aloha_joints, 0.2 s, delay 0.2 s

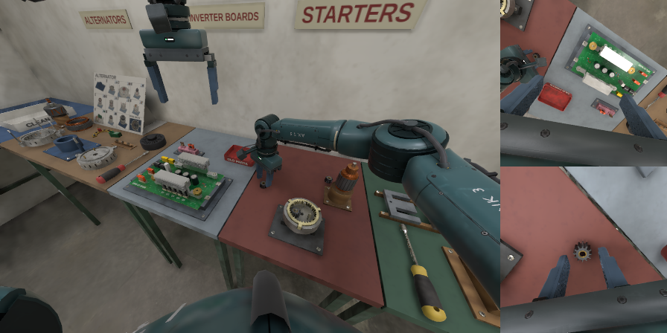R joints 93 2 -108 55 -77 77 -79, 561 -8 38, 0 0 -100, 77 63 0, 42. L joints 135 26 -118 72 -51 98 -141, 498 179 343, 0 0 -100, 0 100 0, 110. Torso joints 325. Base. Camera 114 7 463, 77 6 -63, 8 -100 0
[2.360, 0.461, -2.061, 1.261, -0.892, 1.714, -2.467, 1.00, 1.622, 0.041, -1.891, 0.960, -1.339, 1.344, -1.375, 0.38, 0.325, 0.000, 0.000, 0.000]

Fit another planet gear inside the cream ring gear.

[2.361, 0.461, -2.061, 1.262, -0.892, 1.714, -2.467, 1.00, 1.610, 0.042, -1.896, 0.963, -1.347, 1.331, -1.370, 0.30, 0.325, 0.000, 0.000, 0.000]
